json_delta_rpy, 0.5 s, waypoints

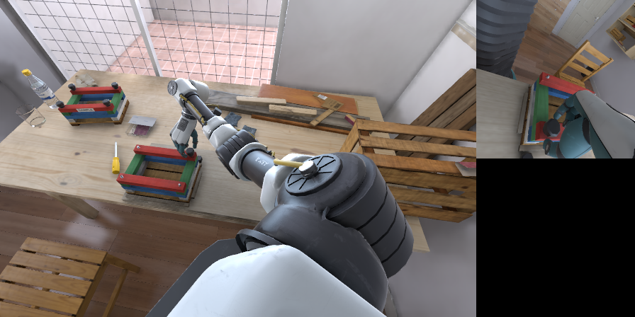R 499 -327 159, 0 0 -100, -10 100 0, 23, tips 15 20 124, 15 73 125, 6 43 74, -10 41 66, -21 40 59. Base. Head -51 54. Camera 39 -61 793, 37 -45 -81, -77 -64 0

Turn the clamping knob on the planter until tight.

{"arm": {"position": {"x": -0.5, "y": -0.4, "z": -1.0}, "rotation": {"roll": -0.4, "pitch": -0.3, "yaw": -26.4}, "grip": 0.15, "thumb": {"thumb_x": 0.0, "thumb_y": 7.9, "thumb_z": 0.1}, "index": {"index_x": 0.0, "index_y": -3.1, "index_z": 0.2}, "middle": {"middle_x": 0.0, "middle_y": 0.1, "middle_z": 0.2}, "ring": {"ring_x": 0.0, "ring_y": 0.0, "ring_z": 0.1}, "little": {"little_x": 0.3, "little_y": 0.1, "little_z": 0.1}}}
